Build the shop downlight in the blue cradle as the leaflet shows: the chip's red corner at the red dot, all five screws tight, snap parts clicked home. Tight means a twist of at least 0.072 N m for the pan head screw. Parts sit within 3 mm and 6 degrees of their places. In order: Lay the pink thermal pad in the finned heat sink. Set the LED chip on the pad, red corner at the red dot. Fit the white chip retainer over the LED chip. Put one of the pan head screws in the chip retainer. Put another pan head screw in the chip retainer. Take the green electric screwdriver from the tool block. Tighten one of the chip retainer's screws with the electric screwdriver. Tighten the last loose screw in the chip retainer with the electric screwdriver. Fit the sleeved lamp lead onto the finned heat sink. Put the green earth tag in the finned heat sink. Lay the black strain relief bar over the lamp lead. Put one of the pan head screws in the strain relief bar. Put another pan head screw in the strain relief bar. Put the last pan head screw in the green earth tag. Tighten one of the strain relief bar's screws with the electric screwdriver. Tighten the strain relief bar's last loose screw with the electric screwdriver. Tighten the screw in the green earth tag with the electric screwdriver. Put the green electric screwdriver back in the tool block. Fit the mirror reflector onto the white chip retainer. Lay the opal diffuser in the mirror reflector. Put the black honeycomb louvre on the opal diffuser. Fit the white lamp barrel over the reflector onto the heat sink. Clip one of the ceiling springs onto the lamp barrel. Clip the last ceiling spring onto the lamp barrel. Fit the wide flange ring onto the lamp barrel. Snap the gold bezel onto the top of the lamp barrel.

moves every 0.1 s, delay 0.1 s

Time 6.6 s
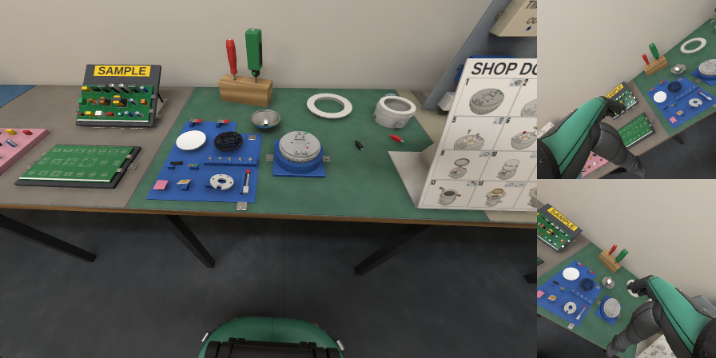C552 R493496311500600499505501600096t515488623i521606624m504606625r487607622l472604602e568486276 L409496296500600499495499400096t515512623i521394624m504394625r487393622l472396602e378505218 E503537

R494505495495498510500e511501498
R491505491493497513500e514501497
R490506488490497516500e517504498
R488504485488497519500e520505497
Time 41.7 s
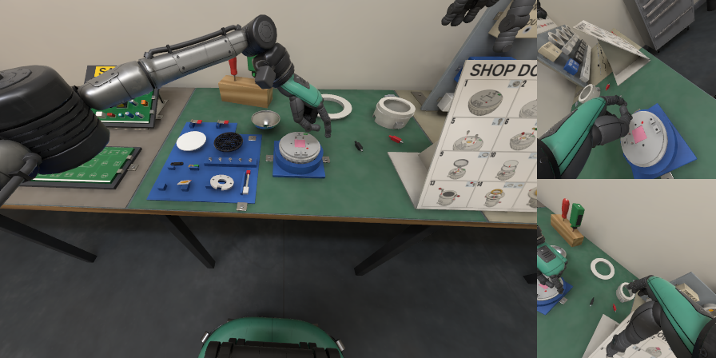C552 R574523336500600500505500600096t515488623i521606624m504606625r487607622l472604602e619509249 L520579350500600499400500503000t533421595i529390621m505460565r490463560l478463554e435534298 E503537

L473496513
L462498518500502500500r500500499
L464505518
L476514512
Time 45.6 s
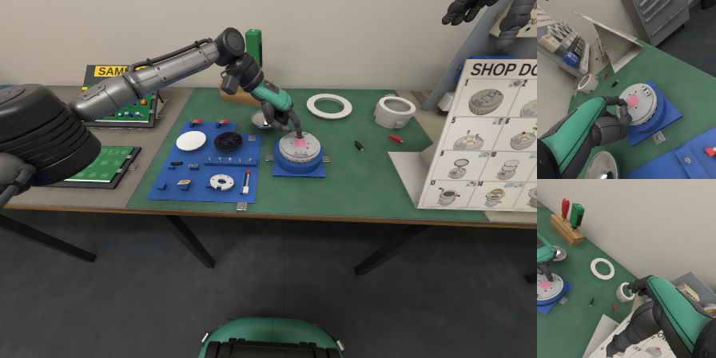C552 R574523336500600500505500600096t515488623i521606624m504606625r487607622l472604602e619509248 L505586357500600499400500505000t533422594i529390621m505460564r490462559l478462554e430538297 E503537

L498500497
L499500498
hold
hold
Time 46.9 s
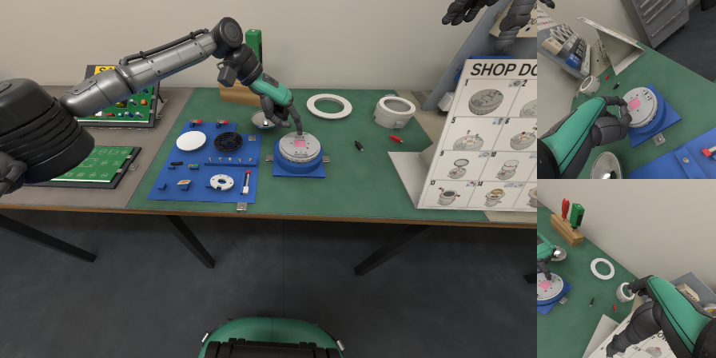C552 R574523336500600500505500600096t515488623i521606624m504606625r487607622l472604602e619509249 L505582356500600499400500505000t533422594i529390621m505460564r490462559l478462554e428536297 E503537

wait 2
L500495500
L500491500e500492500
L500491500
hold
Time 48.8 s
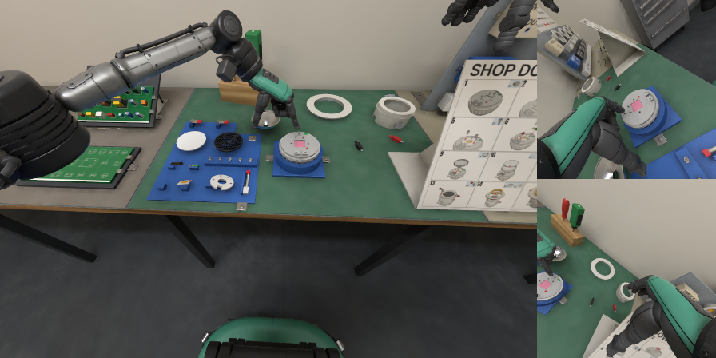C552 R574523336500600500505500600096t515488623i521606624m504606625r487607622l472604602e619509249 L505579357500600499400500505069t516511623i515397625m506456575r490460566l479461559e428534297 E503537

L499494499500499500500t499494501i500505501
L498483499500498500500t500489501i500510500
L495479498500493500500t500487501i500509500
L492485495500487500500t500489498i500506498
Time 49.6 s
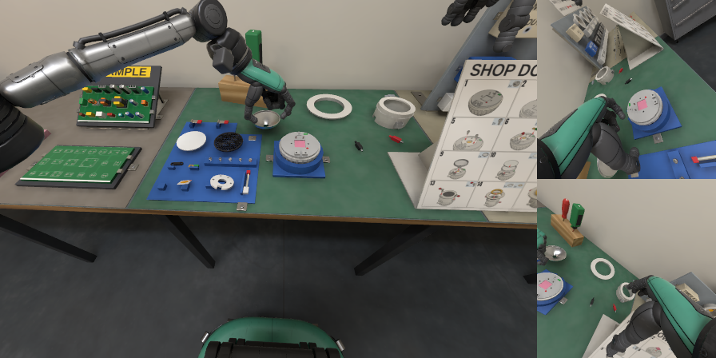C552 R574523336500600500505500600096t515488623i521606624m504606625r487607622l472604602e619509249 L499573354500600500403500474032t516486611i516422609m506456575r490460566l479461559e415530292 E503537

L487499493500480500500t500498498i500500501m500500499l500499500
L487499493500480500500t500496498i500502499m500500497r500500497l500499498
L488500493500480500500t500498499i500502499m500500499r500501500l500499500
L487500493499480500500t500497499i501505498r500500499l500500499
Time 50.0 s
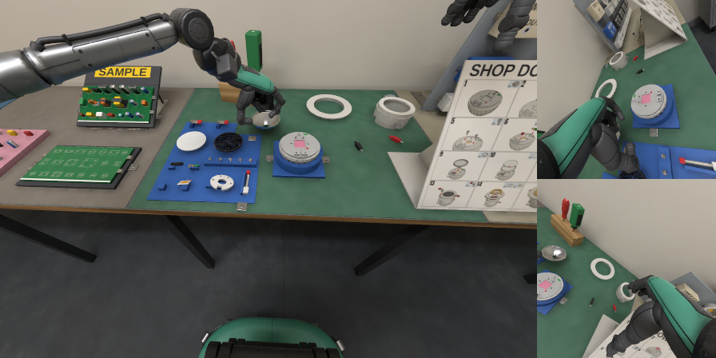C552 R574523336500600500505500600096t515488623i521606624m504606625r487607622l472604602e619509249 L494573351500600500414500448025t516481607i516426608m506456573r490460565l479461558e407527288 E503537

L487499493499480500500t500498499i500504499m500500497r500499498l500500498
L487499493500480500500t500501500i500501500m500500501r500500501l500500501
L488499493500480500500t500498500i500502500m500500501r500500501l500500501e488490490
L488499492500480500500t501500500i500499500m500500503r500500502l500500502
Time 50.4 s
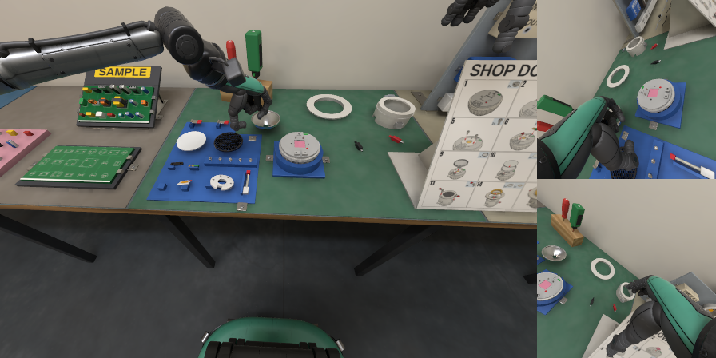C552 R574523336500600500505500600096t515488623i521606624m504606625r487607622l472604602e619509249 L489573349500600500430500429022t516480606i517429607m506456572r490460565l478461558e402525285 E503537

L487499493500480500500t501499500i500499500r500500501
L487499493500480500500
L487500493499480501500
L488499493499480501500
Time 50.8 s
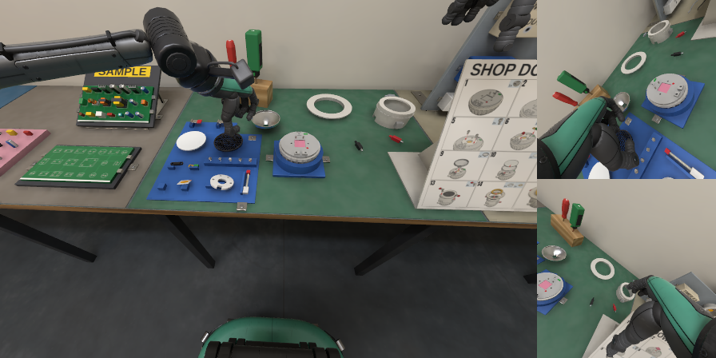C552 R574523336500600500505500600096t515488623i521606624m504606625r487607622l472604602e619509249 L484572346501600500452500412021t517479606i517428607m506456574r490460566l478461559e398522281 E503537

L488499493499480501500
L488500493500480500500
L487501493500480501500e499494498
L487501493499480502500e502492500
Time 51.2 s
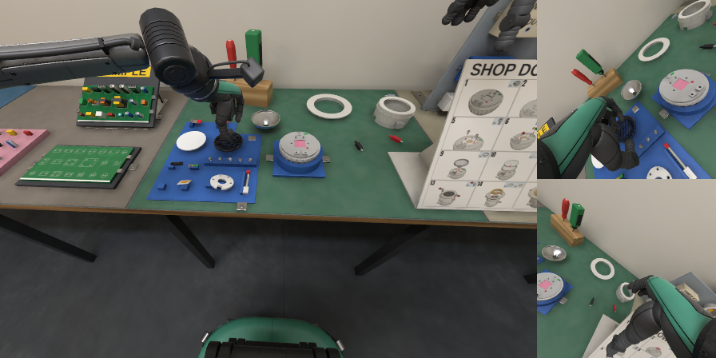C552 R574523336500600500505500600096t515488623i521606624m504606625r487607622l472604602e619509249 L479572343500600500479500402021t517479606i517428607m506456574r490460566l478461559e397521280 E503537

L488501493498480502500
L488503493497480503500
L487505493497480503500
L487505494496481504500
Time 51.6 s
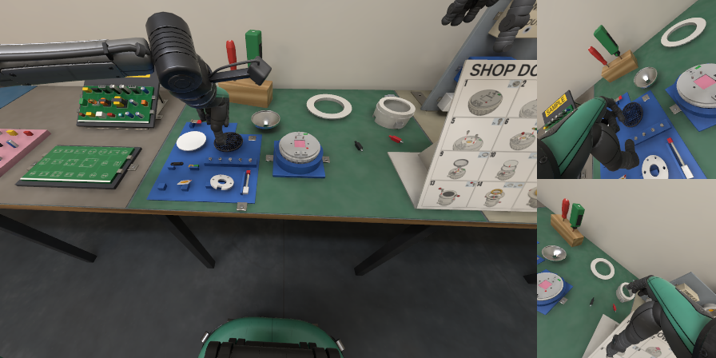C552 R574523336500600500505500600096t515488623i521606624m504606625r487607622l472604602e619509249 L474574340498600497507497400021t517479606i517428607m506456574r490460566l478461559e398519280 E503537

L490504495497485503500
L495502497498492502500
hold
hold
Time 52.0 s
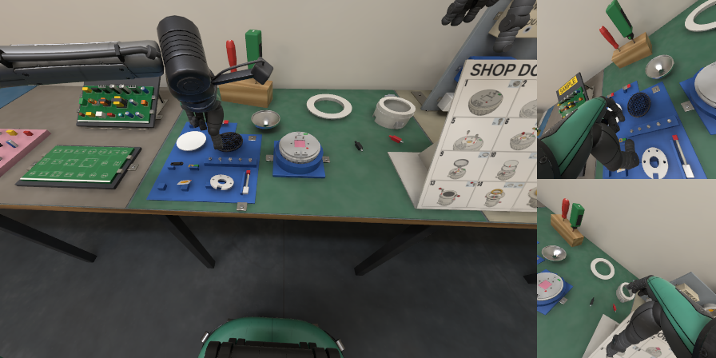C552 R574523336500600500505500600096t515488623i521606624m504606625r487607622l472604602e619509249 L470575338496600493524494403021t517479606i517428607m506456574r490460566l478461559e400519282 E503537

hold
L495503497498493502500
L490506495496485504500
L488508494495481504500e511496507
L488507494495481504500
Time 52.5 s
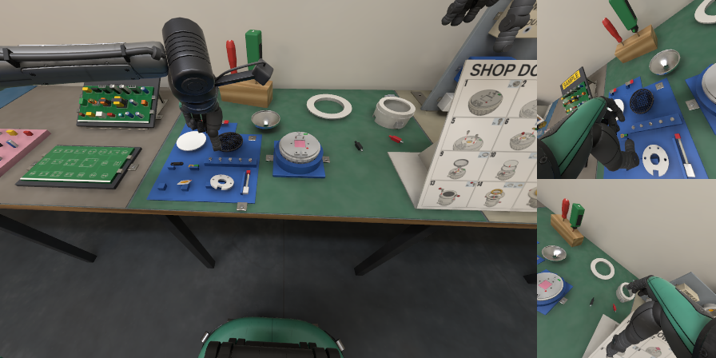C552 R574523336500600500505500600096t515488623i521606624m504606625r487607622l472604602e619509249 L468576337494599490534492406021t517479606i517428607m506456574r490460566l478461559e402519283 E503537

L488507494495481505500
L487508493495481505500
L487508493495481505500
L487508494495481505500
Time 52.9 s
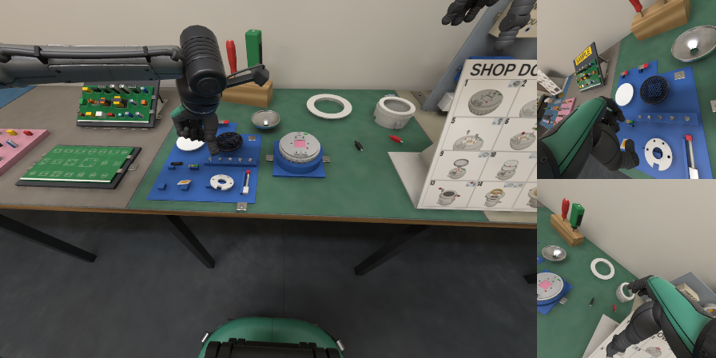C552 R574523336500600500505500600096t515488623i521606624m504606625r487607622l472604602e619509249 L462580334492598480561489421021t517479606i517428607m506456574r490460566l478461559e406519286 E503537

L487508494495481505500e510495505
L487508494495481505500e511485503
L487506494495481504500e512481502
L487507494495481504500e511485502
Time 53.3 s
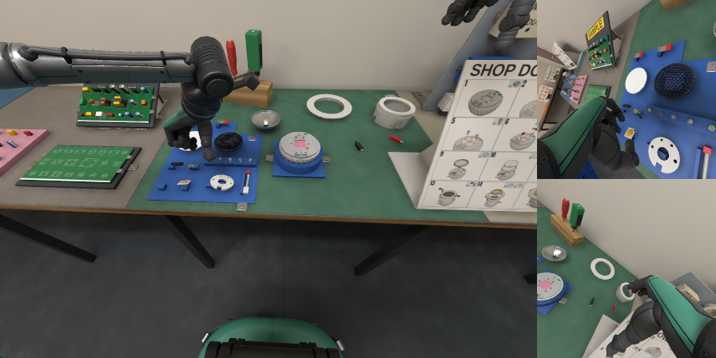C552 R574523336500600500505500600096t515488623i521606624m504606625r487607622l472604602e619509249 L457583331492595471580489441021t517479606i517428607m506456574r490460566l478461559e410515287 E503537

L487507494495482504500e510492503
L487508494495482505500e507501504
L487507493495481505500e505505504
L486508493495481505500e506500503
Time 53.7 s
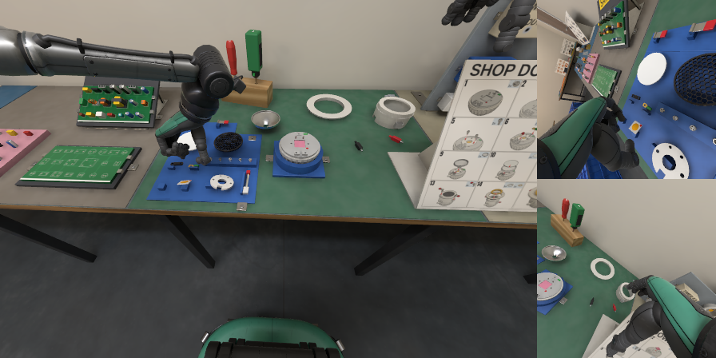C552 R574523336500600500505500600096t515488623i521606624m504606625r487607622l472604602e619509249 L452586329495593463593491465021t517479606i517428607m506456574r490460566l478461559e413514289 E503537

L486507494495481504500e506499503
L487508494495481504500e505502503
L489513495495482504500e503512505
L492517497496483504500e505514506
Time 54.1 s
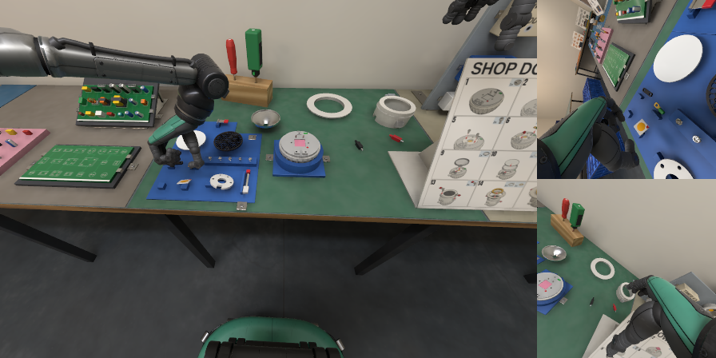C552 R574523335500600500505500600096t515488623i521606624m504606625r487607622l472604602e619509249 L447588326500590457599495488021t517479606i517428607m506456574r490460566l478461559e414513289 E503537

L495520497496487503500e506516507
L498514499498491503500e506510505
L500508499
L501503500
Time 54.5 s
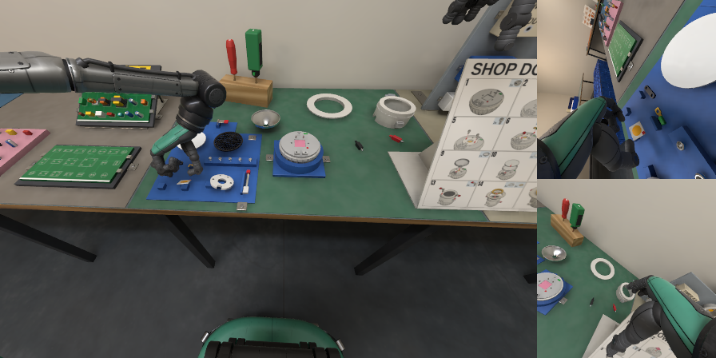C552 R574523335500600500505500600096t515488623i521606624m504606625r487607622l472604602e619509248 L445596325504588453600500508021t517479606i517428607m506456574r490460566l478461559e417519292 E503537

L500500500
hold
hold
hold
hold
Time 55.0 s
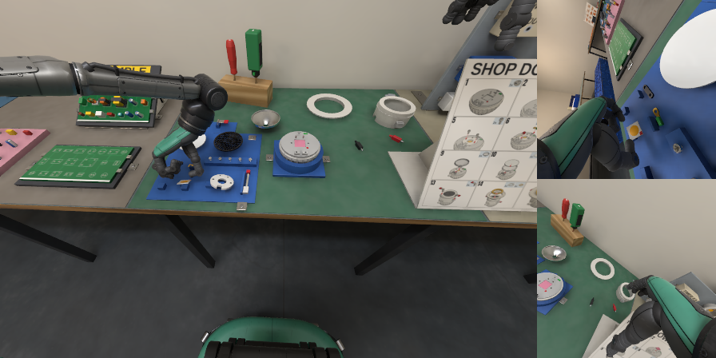C552 R574523335500600500505500600096t515488623i521606624m504606625r487607622l472604602e619509248 L445596325504588453600500508021t517479606i517428607m506456574r490460566l478461559e417519292 E503537

L500503499
L500507498
L500509498
L500508499
L500506500
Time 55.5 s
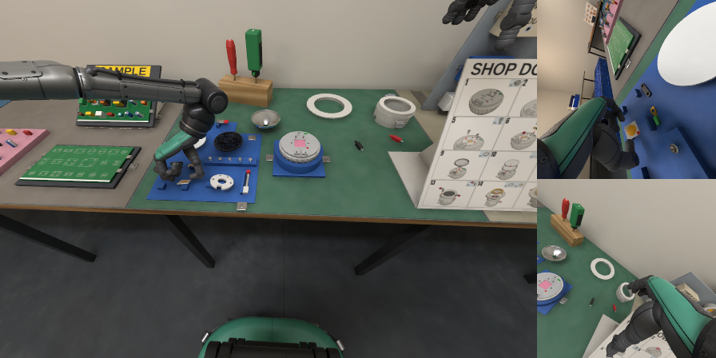C552 R574523335500600500505500600096t515488623i521606624m504606625r487607622l472604602e619509249 L445598324504588453600500508021t517479606i517428607m506456574r490460566l478461559e417520292 E503537

L500504500
L500502500
hold
hold
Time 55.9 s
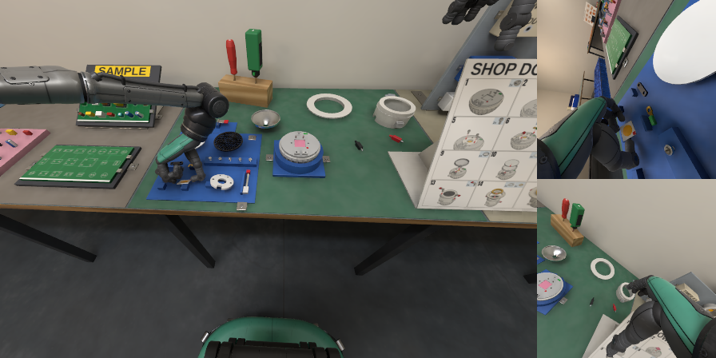C552 R574523335500600500505500600096t515488623i521606624m504606625r487607622l472604602e619509249 L445600324504588453600500508021t517479606i517428607m506456574r490460566l478461559e417521292 E503537

hold
Lt500495500i500505500
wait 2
Lt500498500i500505500
hold
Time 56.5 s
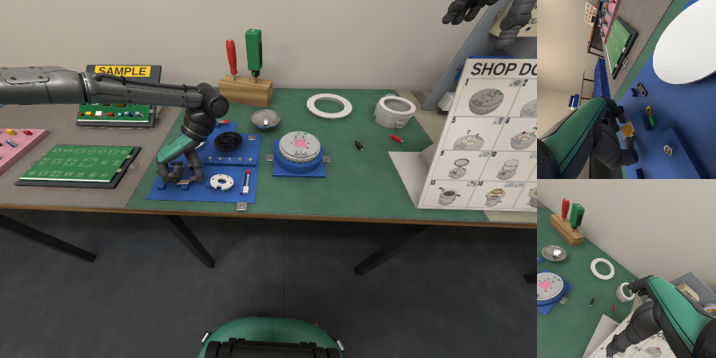C552 R574523335500600500505500600096t515488623i521606624m504606625r487607622l472604602e619509249 L445600324504588453600500508014t517474606i517433607m506456574r490460566l478461559e417521292 E503537

Lt500498500i500505500
Lt500501499i500501499
Lt500498498i500503498m500500497r500500498l501500498
Lr500500497
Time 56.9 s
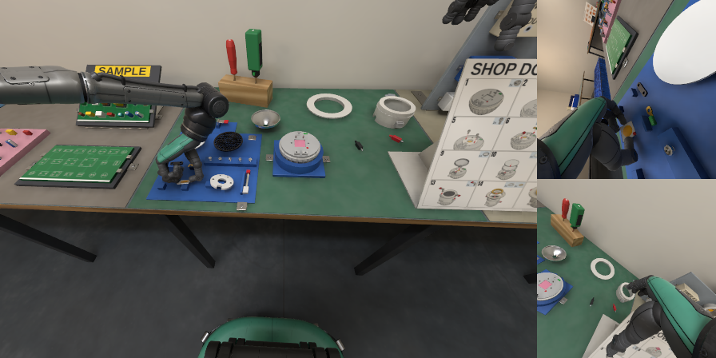C552 R574523335500600500505500600096t515488623i521606624m504606625r487607622l472604602e619509249 L445600324504588453600500508013t517474607i517435608m506456574r490460566l478461559e417521292 E503537

Lt501496499m500500497r500500497l501500497
Lt500497499m500500497r500500497
Li501504499m500500497r500500497l500500498
Lm500500497r500500497l500500498
